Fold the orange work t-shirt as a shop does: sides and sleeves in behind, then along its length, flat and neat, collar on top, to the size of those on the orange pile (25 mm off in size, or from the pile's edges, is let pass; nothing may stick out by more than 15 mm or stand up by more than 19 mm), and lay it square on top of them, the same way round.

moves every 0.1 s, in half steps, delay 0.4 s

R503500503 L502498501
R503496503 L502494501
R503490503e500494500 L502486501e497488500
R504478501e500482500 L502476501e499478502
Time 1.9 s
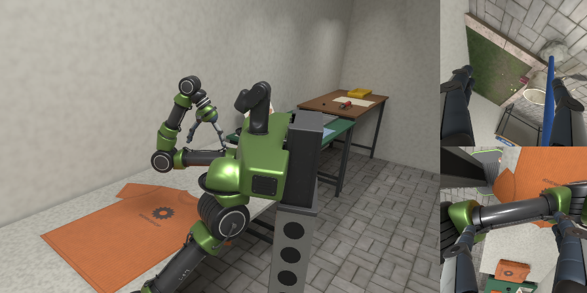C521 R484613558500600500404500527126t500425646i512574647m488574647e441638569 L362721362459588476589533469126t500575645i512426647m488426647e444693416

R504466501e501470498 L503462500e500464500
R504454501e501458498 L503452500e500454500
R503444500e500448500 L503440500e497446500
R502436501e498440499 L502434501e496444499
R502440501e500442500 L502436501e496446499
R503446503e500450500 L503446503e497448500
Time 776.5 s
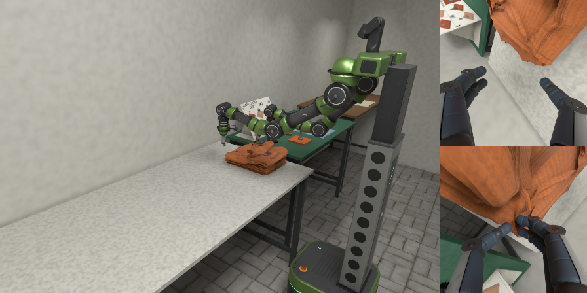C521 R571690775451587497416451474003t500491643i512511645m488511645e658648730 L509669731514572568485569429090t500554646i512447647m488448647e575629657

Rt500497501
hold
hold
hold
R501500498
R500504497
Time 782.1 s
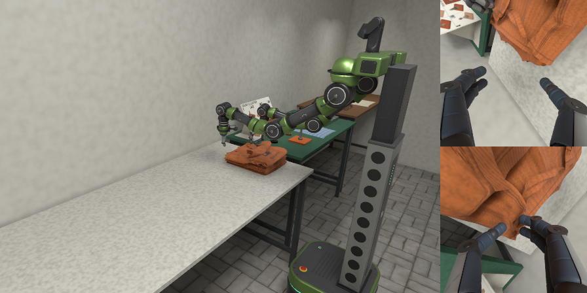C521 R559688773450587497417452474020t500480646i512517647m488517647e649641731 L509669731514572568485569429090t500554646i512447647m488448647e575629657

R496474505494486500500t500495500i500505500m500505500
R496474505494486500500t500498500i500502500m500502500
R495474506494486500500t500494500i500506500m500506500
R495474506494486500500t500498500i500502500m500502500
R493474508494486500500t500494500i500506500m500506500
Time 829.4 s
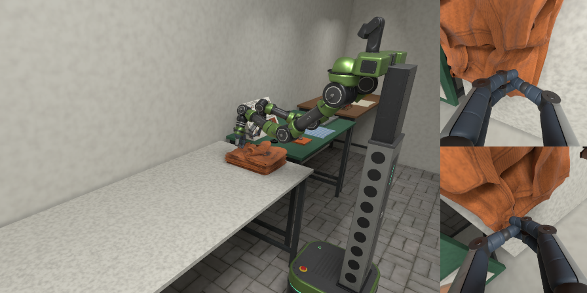C521 R555681773454588492423455455000t500502639i512501644m488502644e645637732 L534684731512596525445527421000t500503642i512499646m488499646e593637666

R515542479500502500500t500497501 L508534499501500498500t500496498i500504498m500504498
R513536485t500510495i500491495m500491496 L507532498t500483491i500514492m500514492
R509532489t500522487i500481489m500481490 L504528498t500473482i500522486m500522486
R505526494t500526482i500477486m500477487 L501524498t500477485i500519488m500519488
R503522497t500518489i500483491m500484491 L501520496t500480487i500519489m500519489
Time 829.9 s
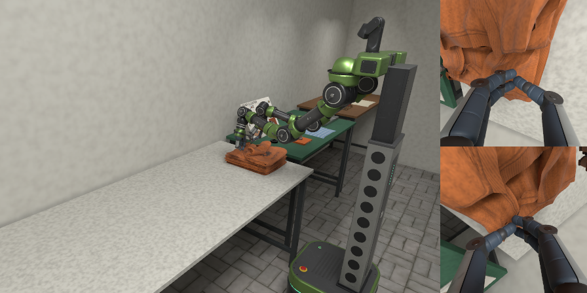C521 R557688770454588492423456455000t500494642i512506647m488507647e648641729 L535688731512596525445527421000t500508643i512496646m488496646e594638665

R503516500t500520487i500481489m500481489 L501516496t500480487i500519489m500519489
R503510500i500481489 L500512494
R503506500t500520487 L498506493i500519489
L495502490
Rt500520487 L494500489t500480487i500519488m500519488
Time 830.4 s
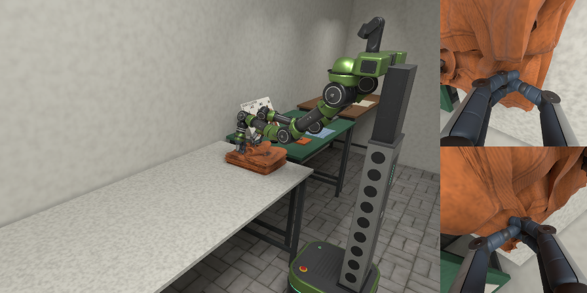C521 R558694768454588493422456455000t500502638i512501644m488501644e649642728 L535694731513596525445528421000t500500639i512501643m488501643e594638665

Rt500520487i500480488m500481489 L494498489i500519488
L497498492
R501494498 L498492493
R501484498t500520486 L500484497t500480487
R500474500 L499472502
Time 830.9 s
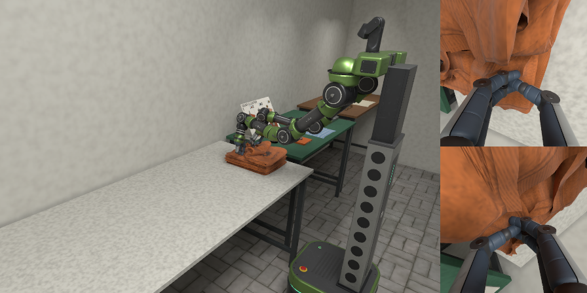C521 R558695768454588493422456455000t500503639i512501644m488501644e649642728 L534696730513596525446528421000t500500639i512502643m488502643e594639664

R496468502 L499466504
R493470505m500480488 L498466511t500480487m500519489
R491476508 L494474519
R487484509 L491482532
R484490513 L487486542t500482489i500517490m500517490
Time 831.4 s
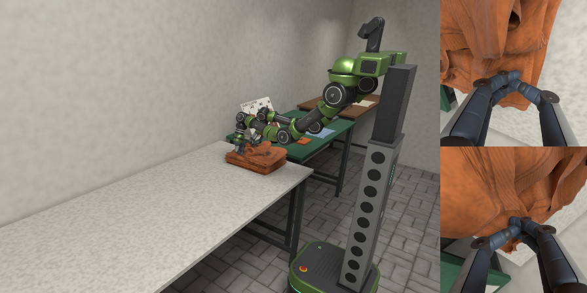C521 R558693769454588493422456455000t500504639i512501644m488501644e649642728 L533693729513596525446528421000t500499640i512502643m488502643e593639664

R483492514 L488490548t500487492i500512493m500512493
R481492516t500515490i500483491m500484491 L486492546t500493496i500507496m500508496
R484498513t500510494i500488494m500489494 L490498539t500498499i500503499m500503499
R487506509t500504498i500493497m500494497 L492506530t500504502i500498501m500498501
R490514505t500499500i500498499m500499499 L496516520t500507503i500496502m500496502
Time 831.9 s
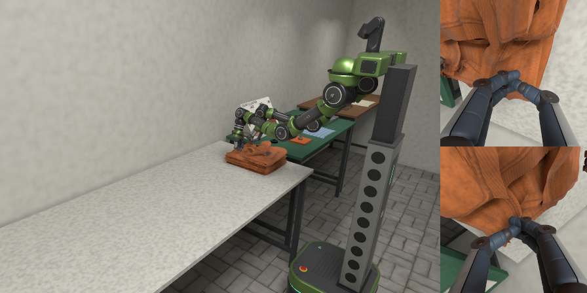C521 R556689770454588493422456455000t500504639i512501644m488501644e646639730 L531689734513596525445528421000t500499640i512502644m488502644e591634668

R492520503t500493503i500503501m500503502 L497524513m500496501
R493522502t500498501i500498499m500499500 L499528507t500506502i500497501
R493522502t500511494i500488494m500488494 L502526501t500506502i500497501m500497501
R496520502t500521485i500479487m500479487 L501520498t500501500i500502499m500502499
R496514502t500521485i500478487m500479487 L504516495t500489494i500512494m500512494
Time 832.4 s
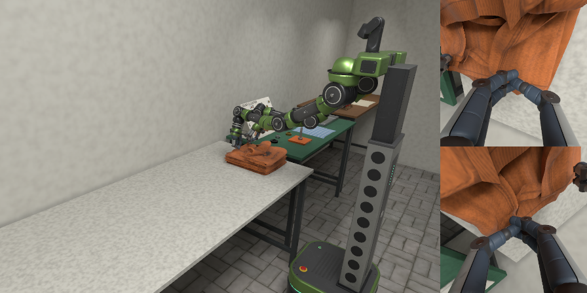C521 R552690773454588493422456455000t500502640i512502645m488503645e643635732 L529690742513596525446528421000t500502641i512499645m488499646e587624675

R496510502 L502510494t500479486i500520487m500520487
R494504500t500520487 L501504493t500478486i500521487m500520487
R492502501 L499500492i500519488m500519488
R490502499 L498500490
R490500502 L498500490
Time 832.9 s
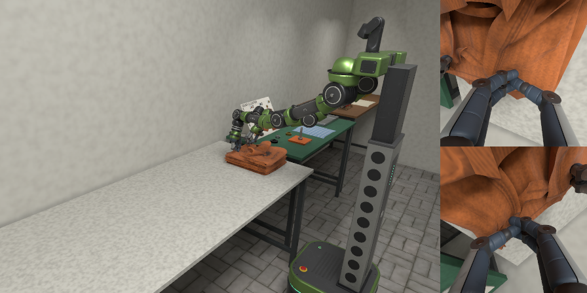C521 R550695774454588493422456455000t500504639i512500644m488501644e641633733 L528695743513596525445528421000t500502640i512500645m488500645e585620677

R492500501 L498498490i500519488m500519488
R496496499 L498494490
R498492499 L499490492
R503482500 L502480494
R506470500 L503468497
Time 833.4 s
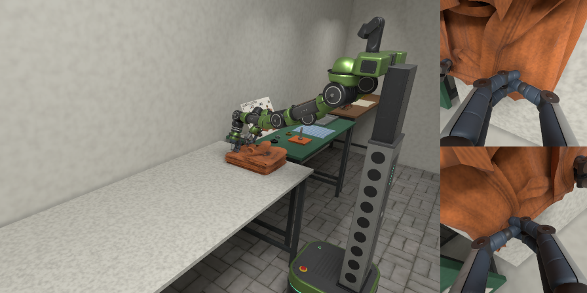C521 R548696774454588493422456455000t500505640i512500644m488501644e639630733 L528696742513596525445528421000t500499639i512502643m488502643e585620677

R508460499 L503456497
R510452498 L503450497
R510456498t500519486m500481489 L504456495
L503470497
R504486498 Lm500518489
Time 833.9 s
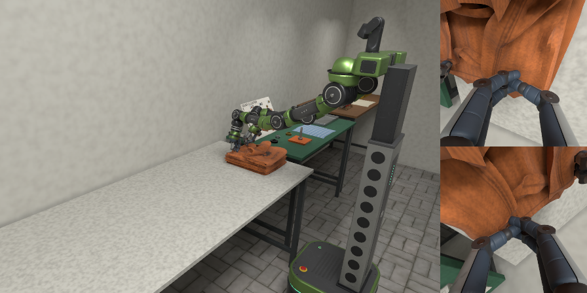C521 R547694775454588493422456455000t500505640i512500644m488501644e638630734 L527694741513596525445528421000t500499639i512502643m488502643e586622676

Lt500484491i500515491m500515491
Lt500490495i500510495m500510495
Lt500496498i500505498m500505498
Rt500515490i500484491m500484491 Lt500501501i500501500m500501500
Rt500509494i500489494m500489495 Lt500507503i500496502m500496502
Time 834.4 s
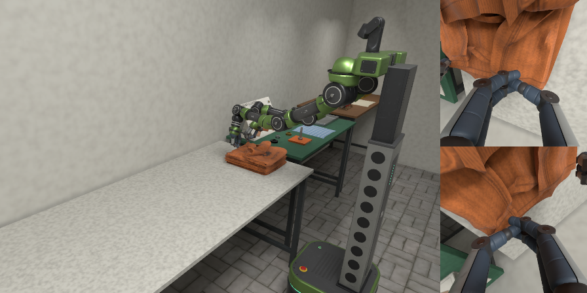C521 R549687774454588493422456455000t500505640i512500644m488501644e639631733 L527686741513596525445528421000t500499639i512502643m488502643e586623675

Rt500504497i500494497m500494497 L504498495t500507503i500496502m500496502
Rt500498501i500498500m500499500
Rt500493503i500503502m500504502 Lt500506502i500497501m500497501
Rt500493503i500503502m500504502 Lt500506502
Ri500503501 Li500497501m500497501
Rm500503501 Lt500506502
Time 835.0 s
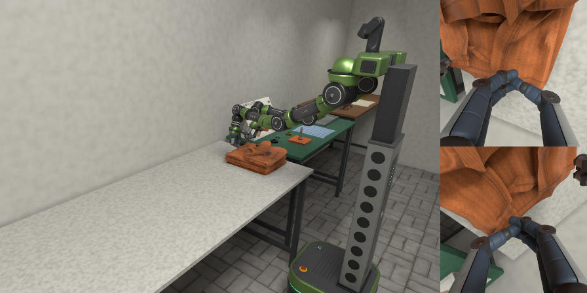C521 R548686774454588493422456455000t500503640i512501645m488502645e639631733 L527686741513596525445528421000t500502641i512499646m488499646e586623675

R503498497t500494502 Li500496501m500496501
R504496498i500503501 L500496494t500507502
R515488507499494504500t500491503i500505501m500505501 L493488483506498500500t500508503i500494502m500494502
R528480516498490506500t500488504i500509502m500508502 L488480468513496498500t500510503i500490502m500490502
R541476523496486507500t500483504i500513502m500512502 L486476459517496496500t500509502i500489501m500489501
R546476524496484507500t500489502i500509501m500508501 L487474454518498494500i500491500m500491500
R545476521496484507500t500492501i500508500m500507500 L490476454518498494500t500505501i500493499m500493499
R544480519495482509500t500495501m500505500 L494478455518498494500t500505501i500494500m500494500
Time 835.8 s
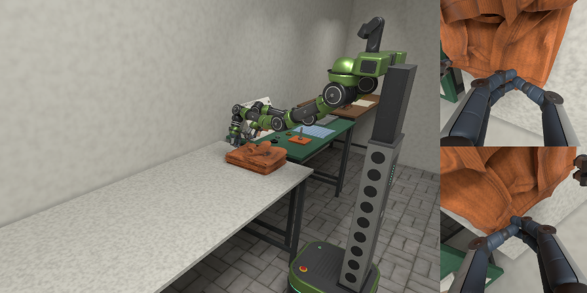C521 R549685775453588492424455454000t500498641i512504646m488505646e641633734 L526685740513596527446529421000t500509643i512495647m488495647e586626672

R545484515493482508500t500495500i500504499m500505499 L495480456520496496500i500496500m500496500
R545486512493484508500t500495500i500504499m500505499 L500480460520496496500t500504501i500495500m500495500
R546488508495484506500 L503482460517496496500m500497500
R544488507496486507500t500496501i500505500m500505500 L507484461514498496500t500504500i500496499m500496499
R546490502498486506500m500503500 L513486461513498498500t500502500
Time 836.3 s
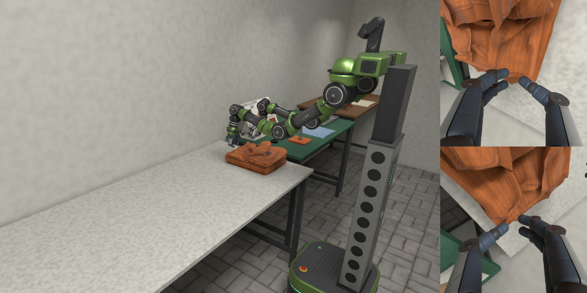C521 R557681779450585485431450448017t500482645i512517648m488516648e648638736 L524681732515591538449540424018t500518645i512483647m488483647e586634664

R544492501495488506500t500496501i500504500m500504500 L517486459513498498500t500503500i500497500m500497500
R547494498495486506500i500503500 L521488457513498498500t500503500i500497500m500497500
R548494497495486506500t500496500i500504500m500504500 L525488456512498495500t500504500i500496500m500496500
R551494493495486506500 L528490455512498495500t500504500i500496500m500496500
R550494491495488506500t500497500i500503500m500503500 L534490455514500496500t500504500i500496500m500496500
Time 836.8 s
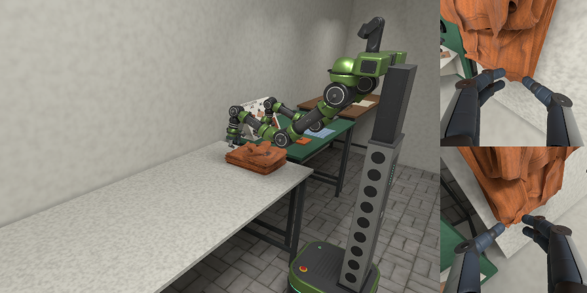C521 R566679781448582476440444443029t500476645i512522647m488523647e655643737 L524677724517586549452550428028t500523645i512478646m488478646e589641656

R551496486495488506500t500497500i500504500m500504500 L538492456513500498500t500504500i500496500m500496500
R548498484496488505500m500503500 L539494457513498498500
R535498488497490503500t500498500 L530496471
hold
hold
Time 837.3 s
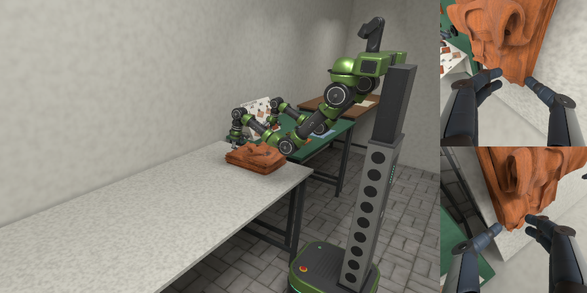C521 R577678780447578467449439439039t500471646i512527647m488528647e664649736 L530675714518580558454559433040t500529645i512472647m488472647e595650645

L501500498
hold
hold
R506500487499500502500i500499500m500499500 L513502500503502497500t500499500
R508504475496498502500t500501500 L524508502504504495500i500501500
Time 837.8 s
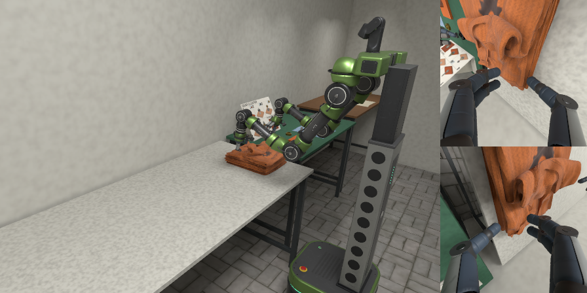C521 R582678778447577463453438437044t500469646i512530647m488530647e667650735 L534674710518577561455562436044t500531645i512470647m488470647e599653642

R508508467493498502500 L534512506505504494500t500496499i500503499m500503499
R507508464492496501500i500499500 L536512507505504494500t500499500i500501500m500501500
R506508466492496501500t500501500i500499500m500499500 L533510508502504494500t500496500i500503500m500503500
R505506467492496501500 L532510509504504493500t500501500i500499500m500499500
R504506471492498501500t500504499i500496499m500496499 L529508509504504493500t500497500i500503500m500502500
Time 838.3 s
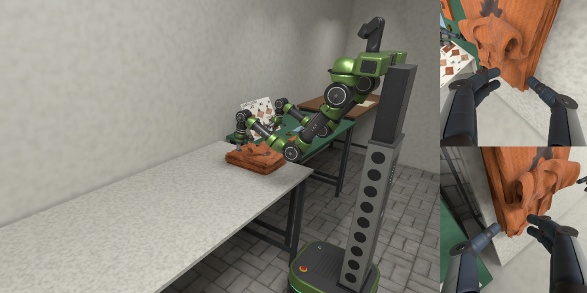C521 R583678776447576462454437438043t500469646i512530647m488529647e668652733 L536675710520576562456564437043t500530645i512470647m488470647e600653641

R502506473492498501500t500501500i500499500m500499500 L528508511505504494500t500499500i500500501m500500501
R498506475493496502500t500504499i500496499m500497499 L524506512505504494500t500500501i500501500m500501500
R494504476493496502500t500500501i500499500m500500501 L522506514504504495500t500500501
R491504479m500499500 L518504516m500501500
R490502481t500500501 L515504516t500499499
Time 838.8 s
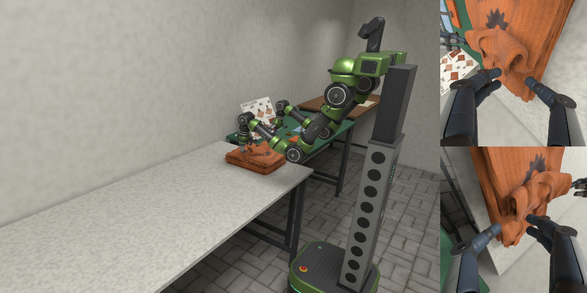C521 R584680770448573457455433441040t500471645i512528647m488528647e669653731 L543678712525573563457567440039t500528645i512472646m488472646e602655640

R490502481t500501500 L515504516501500498500t500500499i500501500m500501500
R490502481t500502499 L515502516t500499499i500501500
R490502481t500501499i500499500m500499500 L515502516m500501500
R489502482t500501500i500499500 L514502515t500501500
R489502482t500504499i500497499m500497499 L514502515t500497499i500503499m500503499
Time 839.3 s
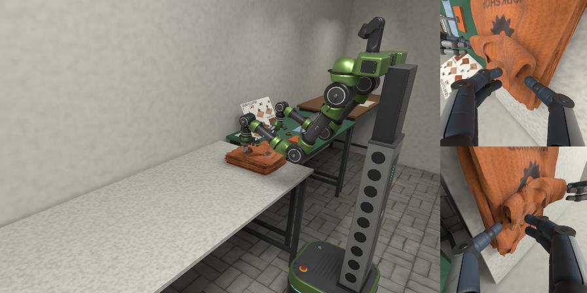C521 R582681765448571452457430443037t500472646i512526646m488526647e669653730 L547679715529571564458570442037t500527646i512473646m488473647e604655640

R489502482t500501500i500498500m500498500 L514502515t500499500i500502500m500502500
R489500482t500503499i500497499m500497499 L513500516t500495499i500504499m500504499
R490500484t500499501i500500501m500500501 L512500513t500489497i500508498m500509498
L508498509t500499500i500501500m500502500
Lt500504502i500497501m500497501
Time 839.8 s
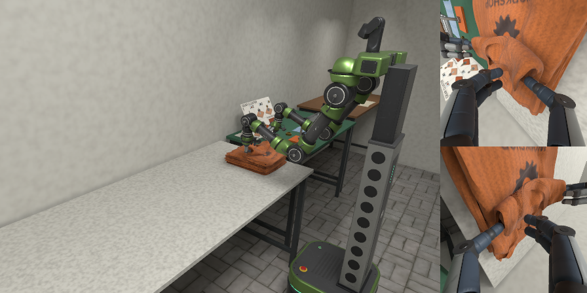C521 R580682762448571452457430443033t500475645i512525646m488525646e669653729 L550680719529570565458570442035t500526645i512475646m488474646e605655641

hold
Lm500497501
hold
hold
hold
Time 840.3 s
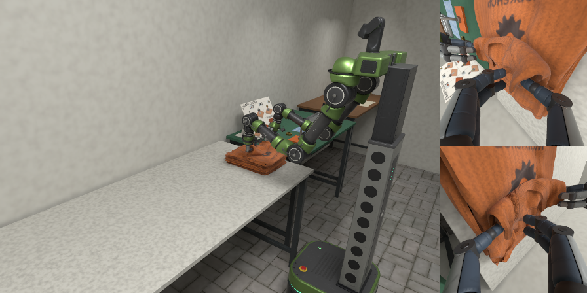C521 R578682759448571452457430443032t500475646i512524647m488524647e668653728 L551680722529570565458570442026t500522644i512479646m488479646e605655642

hold
L501500498
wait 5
R498502496509502489500t500501500i500498500m500498500 L502500501496500502500t500499500m500501500
R498506493519502482500t500503500i500496500m500496500 L503504503492500503500t500494499i500503500m500504499
R495508493525502477500t500506498i500495499m500495499 L503504503489498506500t500497500m500503500
R498508496524502478500t500504500i500496500m500496500 L501504498489498506500t500494498i500505499m500505499
R501504498516502485500t500506498i500495498m500495498 L500502497492498506500t500484494i500512496m500513496
R504502501t500513496i500490497m500490497 L498502496493500505500t500496500i500504500m500504500
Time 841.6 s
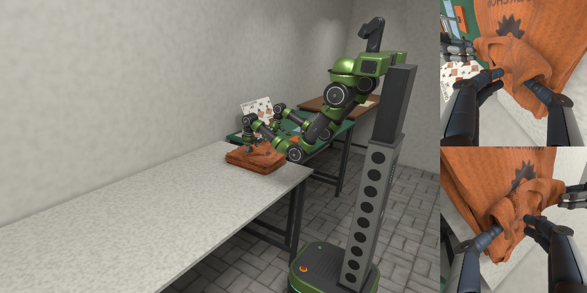C521 R578682759450573454455433441031t500475646i512523647m488523647e667653727 L551680722529571564458569442031t500524646i512476646m488476647e605655643

R507502504500500500500t500501500i500499500m500499500 L500502494m500502501
R506502505495500506500t500507498i500494499m500494499 L500502494t500502503i500500502m500500502
R508502507492500509500t500516492i500486495m500486495 L500502494501500498500i500502501m500502501
R508500507488500511500t500528483i500477489m500476489 L498502493504500498500t500497501i500503501m500504501
R509500505487498512500t500523486i500480490m500480490 L498502493507500495500i500504500m500504500
